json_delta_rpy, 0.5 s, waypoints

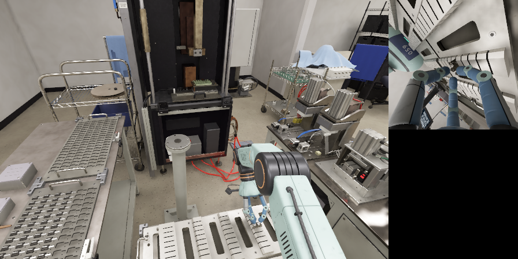R 437 -130 849, -71 -1 -71, 36 -86 -35, 16, tips 0 -16 146, 14 8 146, -14 8 147. Base. Camera 60 193 1550, 82 -16 -54, -19 -98 0

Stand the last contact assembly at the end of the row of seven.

{"arm": {"position": {"x": -13.9, "y": -0.2, "z": -12.1}, "rotation": {"roll": -0.1, "pitch": -0.5, "yaw": 0.0}, "thumb": {"thumb_x": 0.0, "thumb_y": -0.1, "thumb_z": 0.0}, "index": {"index_x": 0.1, "index_y": 0.0, "index_z": 0.3}, "middle": {"middle_x": 0.1, "middle_y": 0.6, "middle_z": 0.4}}, "base": {"forward": 0.0, "left": 0.1, "turn_left": 0.0}}
